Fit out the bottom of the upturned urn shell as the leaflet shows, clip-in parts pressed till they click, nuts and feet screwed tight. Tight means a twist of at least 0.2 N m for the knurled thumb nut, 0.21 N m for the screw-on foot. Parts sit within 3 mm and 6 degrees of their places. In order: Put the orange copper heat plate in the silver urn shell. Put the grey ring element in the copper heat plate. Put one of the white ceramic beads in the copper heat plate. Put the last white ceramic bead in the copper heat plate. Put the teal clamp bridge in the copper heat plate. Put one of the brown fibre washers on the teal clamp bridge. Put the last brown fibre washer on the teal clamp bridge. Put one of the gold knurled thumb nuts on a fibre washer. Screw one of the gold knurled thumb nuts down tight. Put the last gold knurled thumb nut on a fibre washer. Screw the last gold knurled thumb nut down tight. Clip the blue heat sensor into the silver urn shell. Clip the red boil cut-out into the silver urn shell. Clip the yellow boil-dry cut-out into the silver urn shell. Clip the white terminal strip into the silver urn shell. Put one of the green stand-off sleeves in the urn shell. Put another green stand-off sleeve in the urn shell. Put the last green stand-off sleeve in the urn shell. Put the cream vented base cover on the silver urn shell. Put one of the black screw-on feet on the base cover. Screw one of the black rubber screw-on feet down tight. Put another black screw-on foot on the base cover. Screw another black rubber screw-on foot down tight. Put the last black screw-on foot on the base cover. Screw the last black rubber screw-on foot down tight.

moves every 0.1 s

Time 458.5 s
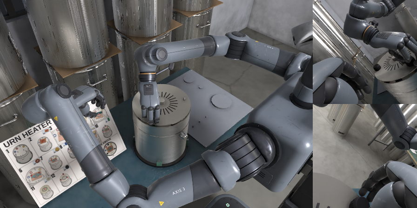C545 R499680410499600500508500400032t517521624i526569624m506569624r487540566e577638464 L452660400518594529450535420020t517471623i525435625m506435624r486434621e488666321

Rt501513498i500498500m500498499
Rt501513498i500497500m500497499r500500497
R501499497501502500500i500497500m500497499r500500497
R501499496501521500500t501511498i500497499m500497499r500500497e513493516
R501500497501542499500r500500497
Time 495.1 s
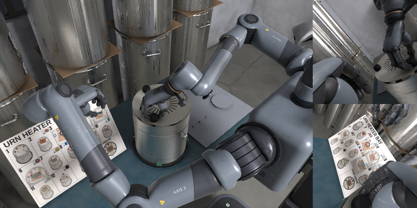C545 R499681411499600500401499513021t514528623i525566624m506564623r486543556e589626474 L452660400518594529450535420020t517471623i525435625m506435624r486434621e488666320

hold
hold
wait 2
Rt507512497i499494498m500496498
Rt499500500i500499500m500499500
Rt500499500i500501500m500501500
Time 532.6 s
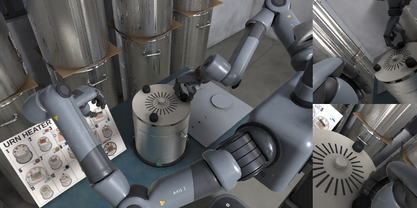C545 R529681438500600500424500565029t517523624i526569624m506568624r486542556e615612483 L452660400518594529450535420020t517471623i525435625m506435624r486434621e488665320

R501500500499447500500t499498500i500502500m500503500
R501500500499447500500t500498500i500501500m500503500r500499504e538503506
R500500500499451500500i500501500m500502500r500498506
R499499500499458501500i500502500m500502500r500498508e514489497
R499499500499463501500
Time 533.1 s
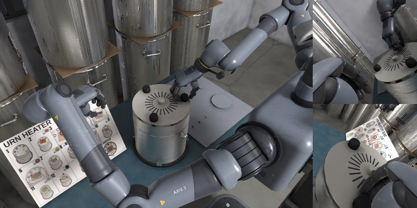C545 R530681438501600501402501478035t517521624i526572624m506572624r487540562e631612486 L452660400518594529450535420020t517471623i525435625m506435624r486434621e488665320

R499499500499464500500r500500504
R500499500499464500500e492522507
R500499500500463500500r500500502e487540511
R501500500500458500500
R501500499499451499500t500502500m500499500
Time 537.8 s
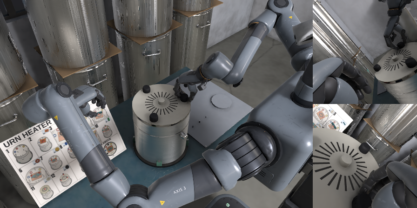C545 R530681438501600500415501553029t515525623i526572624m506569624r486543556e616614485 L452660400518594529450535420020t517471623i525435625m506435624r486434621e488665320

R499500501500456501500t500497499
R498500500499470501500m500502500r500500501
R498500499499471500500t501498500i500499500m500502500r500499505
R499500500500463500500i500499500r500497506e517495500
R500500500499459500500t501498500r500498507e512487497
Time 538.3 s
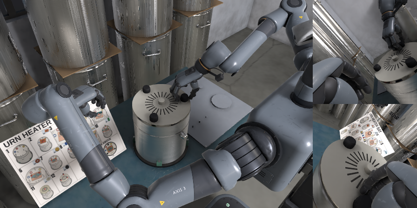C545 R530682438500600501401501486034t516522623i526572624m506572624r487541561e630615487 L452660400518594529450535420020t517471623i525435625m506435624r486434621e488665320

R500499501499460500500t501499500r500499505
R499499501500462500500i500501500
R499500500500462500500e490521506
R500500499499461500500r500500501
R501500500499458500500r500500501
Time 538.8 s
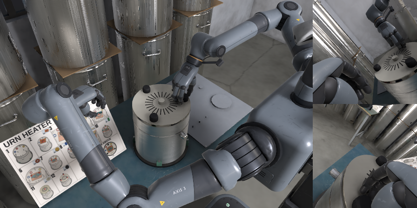C545 R529681438500600500436500423036t517521623i526573624m506573624r487540565e628620488 L452660400518594529450535420020t517471623i525435625m506435624r486434621e488665320

R501499499500454500500r500500502
R501500498500452499500t500505500i500495500m500495500
R500500499500452499500t500511500i499489500m500490500
R500500500500464499500t500502500i500499500m500499500r500500499e469511492
R500500500500484499500t500504499i500501499m500501499r500500498
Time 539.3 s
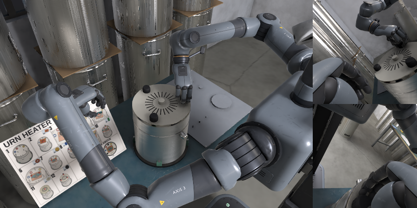C545 R529681438499600499507499400028t517524624i525568625m506567624r487540566e610631486 L452660400518594529450535420020t517471623i525435625m506435624r486434621e488665320

Rt500508498i500501499m500501499r500500497
Rr500500497
Rt500509498i500497500m500497500r500500497
R500500498501512500500t501509498i500497500m500497500r500500497
R500500498501534500500i500497500r500500497e528488507
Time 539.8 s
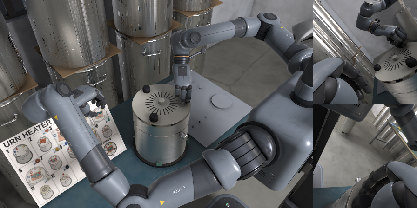C545 R529682438500600500493500400025t517526623i525568624m506566623r487541562e611631487 L452660401519594529450535420020t517471623i525435625m506435624r486434621e488665320

R501499499501549500500t501509499r500500497
R502499499500553500500t502510499i500497500m500498500r500500497
R501500499500551500500i500496500e534467498
R501500498500545500500t503510498i500494499m500497499r500501498
R500500498500540500500
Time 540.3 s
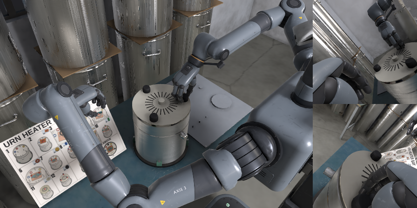C545 R529682439501600501417501444023t515527623i525568625m506565623r487541558e629616487 L452660400518594529450535420020t517471623i525435625m506435624r486434621e488665320

R500500498499538501500
R501500498500538501500m500498500r500501499e504490497
R500500498500538500500
R500500498500542500500
R500500498501549501500e474499497
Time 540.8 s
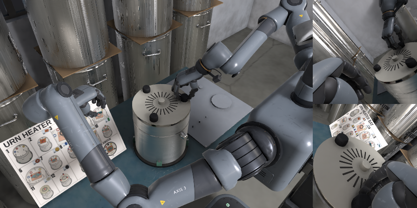C545 R530681439501600499401501517023t515527623i525567625m506564624r487542557e629613486 L452660400518594529450535420020t517471623i525435625m506435624r486434621e488665320

R499500499501554501500
R499500499501556500500e451491486
R499500499501556500500
R498500500502555500500t504510498e449492477
R499499500502537500500t502505499i500498499m500499499
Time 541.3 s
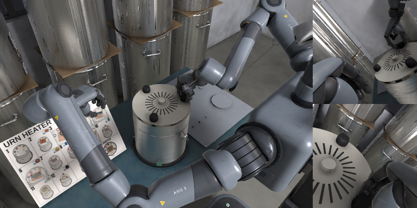C545 R530682438500600499461501592023t515527623i525567624m506564624r487542557e605609479 L452660400518594529450535420020t517471623i525435625m506435624r486434621e488666320

R499500500502508500500t500501500i500501500m500501500
R498500501500480500500t500499500i500501500m500501500
R499500501499460500500t500498500i500502500m500502500
R499500500500451501500t500498500i500502500m500502500e544507519
R500501500500448501500t500498500i500504500m500503500
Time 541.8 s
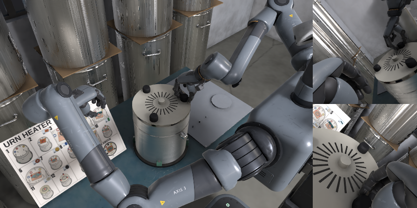C545 R529682438501600500418501557029t515523624i526570624m506567624r487542557e615611483 L452660400518594529450535420020t517471623i525435625m506435624r486434621e488666320

R500501500499448501500t501497499i500504500m500506500r500499504e546507512
R500500500499447501500t501497500i500504501r500499505
R501500499499451501500t501498500m500504501r500499505e526496501
R500500500499458500500i500502500r500499505
R500500500499463500500r500499505
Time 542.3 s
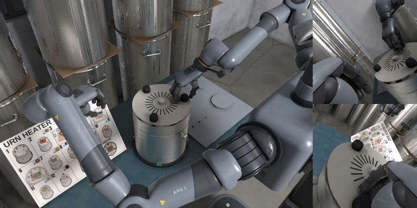C545 R530682438501600500404501471037t516520623i526574625m506573625r487541564e631611485 L452660400518594529450535420020t517471623i525435625m506435624r486434621e488665320

R499500500500465500500
R499500500500465500500e492519506
R501500499500465500500i500499500e489537511
R502500500500460500500
R501500500500452500500t501501500m500498500
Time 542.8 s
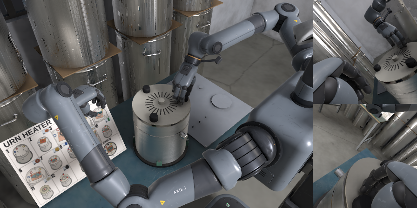C545 R530682438499600501447500415037t516520623i526574624m506573625r487540566e626622488 L452660400518594529450535420020t517471623i525435625m506435624r486434621e488665320

R500500499500448499500t501507500i499494500m500493500
R500500499500448499500t500511500i499489500m500495500
R500500499500463499500t500510500m500494500
R500500500500484499500t500499500i500495500m500494500
Rt500503499i500499500m500499500
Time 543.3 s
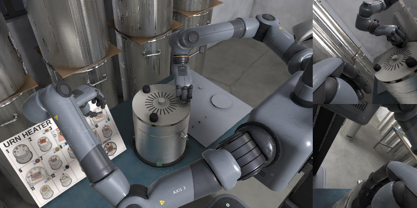C545 R530681438500600499508499400026t517523624i525566625m506565625r487540566e609632486 L452660400518594529450535420020t517471623i525435625m506435624r486434621e488665320

Rt500508498i500498499m500498499r500500499
Rt500513497i500496498m500498498r500500497
Rt500513497m500497498
R501500499500507500500t500513497i500494498m500496498r500500497e507496502
R500500499501528500500r500500497
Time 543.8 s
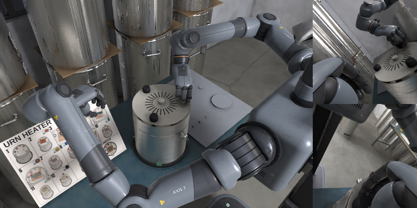C545 R530682438500600500497500400024t517525624i525566624m506565624r487540563e610631486 L452660400518594529450535420020t517471623i525435625m506435624r486434621e488665320

R500500499501546500500i500494499e538483508
R500500500500552500500r500500497
R499500501500551500500e536470500
R499500501500545501500t502511498m500495499r500501497
R500500501500540501500
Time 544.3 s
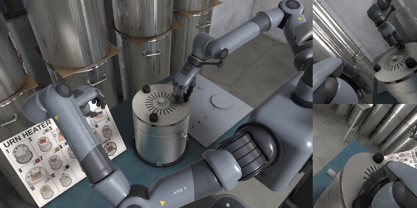C545 R530682438501600501420501441024t516526624i525566625m506565624r487541559e629618488 L452660400518594529450535420020t517471623i525435625m506435624r486434621e488665320

R500500501500538500500e512482495
R500501501500538500500r500501498e504486495
R500501501500539500500
R500501501500543500500
R500501501501549500500
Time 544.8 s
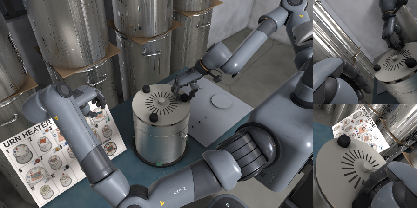C545 R529681438501600500401501514024t516526624i525566625m506566625r487542556e629613486 L452660400518594529450535420020t517471623i525435625m506435624r486434621e488666320

R500501501501553500500e462495493
R500501501501555500500
R500500501501556500500e448491482
R500500502501555500500t504511497r500501500
R500500501501541500500t503506499i500497499m500498499
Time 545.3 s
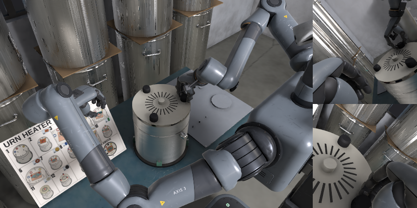C545 R530682439499600500459500591022t513526623i525565625m506563624r486542556e606610479 L452660400518594529450535420020t517471623i525435625m506435624r486434621e488665320

R499500500500514499500t502501500i500501500m500502500r500499500
R498500500500486499500t502499500i500502500m500503500r500499500e510498504
R499500500499465500500t502499500i500502500m500503500
R500500500499461500500t502498500i500503500m500503500
R501500500500471500500t501498500i500503500m500504501e527503511
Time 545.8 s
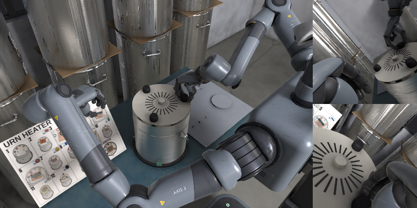C545 R530681438500600500428500569029t515523624i525569625m506567624r487542556e612611482 L452660400518594529450535420020t517471623i525435625m506435624r486434621e488666320

R500500500500479500500t501495500i501505500m500506501r500499503
R499500499499483500500t501497500r500499505
R499500499499484500500t501499500r500499505
R500500500500484500500m500502500r500499506
R501500500499478500500r500500505
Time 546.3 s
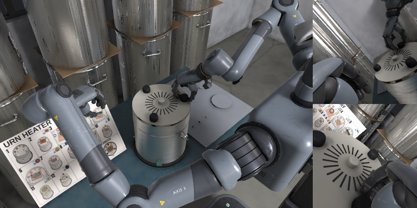C545 R529681438501600501409500540036t516520624i526573625m506573625r487540563e621613485 L452660400518594529450535420020t517471623i525435625m506435624r486434621e488665320

R501500500499465500500r500500504e527502504
R500500500499457500500
R500500500499457501500r500500501e518492498
R500500500499460501500t501503500i500498500m500497500r500500501
R499500500499462500500t501508500i499493500m500492500
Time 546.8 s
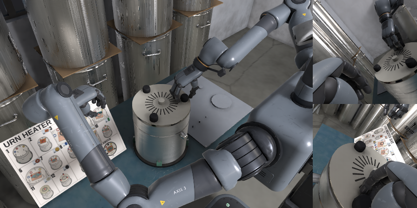C545 R530682438500600500406500466034t517522624i526572625m506572625r487540566e631611485 L452660400518594529450535420020t517471623i525435625m506435624r486434621e488665320

R499500500500464500500t500505500i499494500m500495500e493509503
R500500499500468500500t500504499i500498500m500498499r500500499e492524508
R500499500499482500500t500508498i500499499m500499498r500500497
Rt501510498i500499499m500498499
Rr500500497
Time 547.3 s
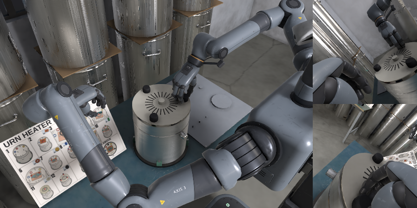C545 R530682438500600499425500434025t517526623i525568624m506566623r487540564e629617487 L452660401518594529450535420020t517471623i525435625m506435624r486434621e488665320

R500500499501500500500t500510498i500496500m500497500r500500497
Rr500500497
Ri500495499m500497499r500500497
R499500499500503500500t501514496i500494498m500496498r500500497
R499500499500515500500t502523493i499490497m500492497
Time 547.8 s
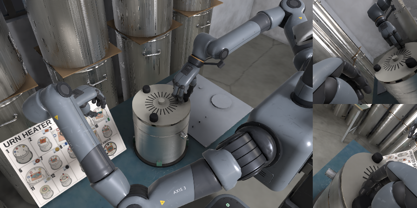C545 R530682438500600499422500438023t516526623i525567624m506565623r487540559e629617487 L452660400518594529450535420020t517471623i525435625m506435624r486434621e488665320

R499500500501525500500t503526492i499489497m500491497r500501498
R499499500501529500500t504526492m500491497
R499499500500530500500i499489497r500501498
R499500500500529500500t507525492r500501499
R499500500501529500500r500501499
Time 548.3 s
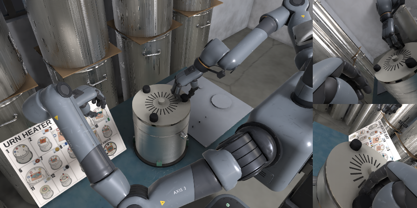C545 R530682438500600500401500487021t513527623i525566624m506565623r487542557e632614486 L452660400518594529450535420020t517471623i525435625m506435624r486434621e488665320

R499500501501530500500r500501499
R499500501500530500500
R499500500500530500500t510525491
R499500500501528500500
R499500501501520500500e483494495
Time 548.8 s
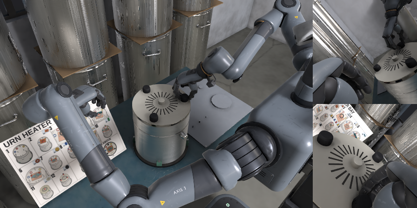C545 R530682438500600499407500537021t511528623i525566624m506565623r486543556e624615486 L452660400518594529450535420020t517471623i525435625m506435624r486434621e488665320

R500500500500499500500t513526491m500490496e501500500
hold
hold
hold
hold
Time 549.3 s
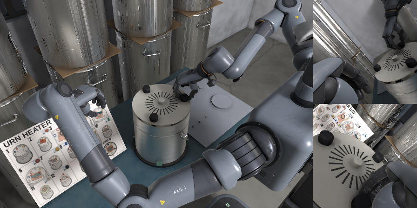C545 R530682439500600499405500532021t514528623i525567624m506564623r486543556e625615486 L452660400518594529450535420020t517471623i525435625m506435624r486434621e488665320

R500500499500500500500
Rt512525492i499488497
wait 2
R499500499
Rt506513497i499493498m500495498
Rt500501500i500500501m500500501
Rt500499500i500501500m500501500
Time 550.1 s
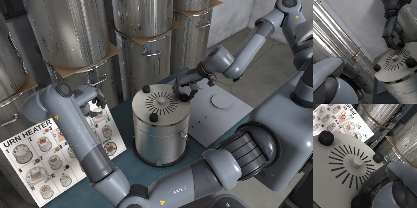C545 R530681439500600499405500532023t513526623i525567625m506565624r486543556e625615486 L452660400518594529450535420020t517471623i525435625m506435624r486434621e488665320

Rt501499500i500502500m500502500
Rt501499499i500503499m500502499
Rt501498500i500503500m500503500
Rt502495500i501506500m500506500r500499504
Rt504495501m500505501r500499505
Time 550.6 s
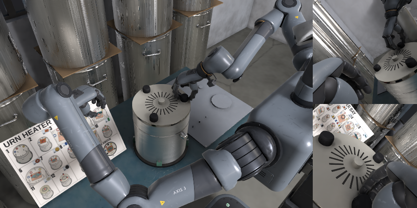C545 R530682438500600499405500532033t514522623i526572624m506570624r487542558e625615486 L452660400518594529450535420020t517471623i525435625m506435624r486434621e488665320

Rt503497501i500505501r500499505
Ri500503501r500499506
R500494500t500501500r500499505
R500485500500501500500i500502500r500499504
R500475501500502500500t500495500i501505500m500506501
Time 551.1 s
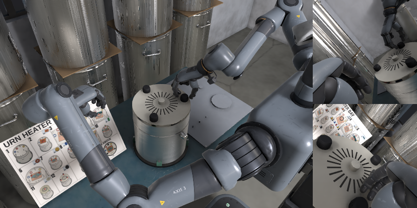C545 R530677438500600499406500533037t517521624i526576625m506572624r487540566e626614486 L452660400518594529450535420020t517471623i525435625m506435624r486434621e488665320

R502467504500503500500t500489500i501510500m500512501r500500501
R504468509500506500500t500489500m500512500
R506477514500513500500i500505500
R506484518500518500500e506487495
R507487520501519499500
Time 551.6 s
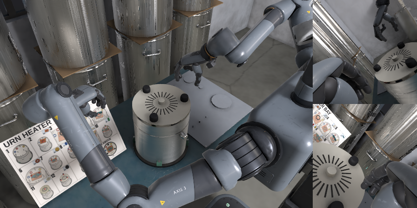C545 R532664446500600499415500553059t516509624i527585625m506585625r487540566e631606483 L452660400518594529450535420020t517471623i525435625m506435624r486434621e488665320

R508488520501518499500
R508489519500517500500
R506490517500515500500
R504492513501511500500
R502496507501506500500
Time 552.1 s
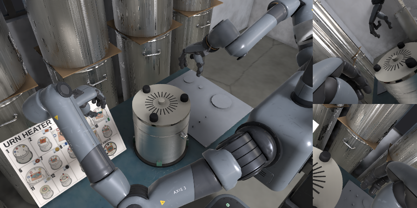C545 R536659455499600500433500574059t516509624i527585625m506585625r487540566e633603482 L452660400518594529450535420020t517471623i525435625m506435624r486434621e488665320

R501499502
hold
hold
hold
hold
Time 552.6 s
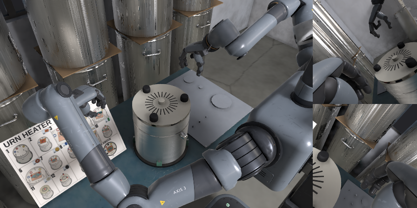C545 R536659455500600500433500574059t516509624i527585625m506585625r487540566e633603482 L452660400518594529450535420020t517471623i525435625m506435624r486434621e488665320

hold
hold
hold
hold
hold
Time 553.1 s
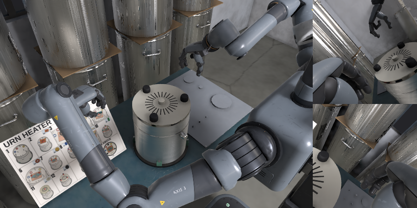C545 R536659455500600500433500574059t516509624i527585625m506585625r487540566e633603482 L452660400518594529450535420020t517471623i525435625m506435624r486434621e488665320

done
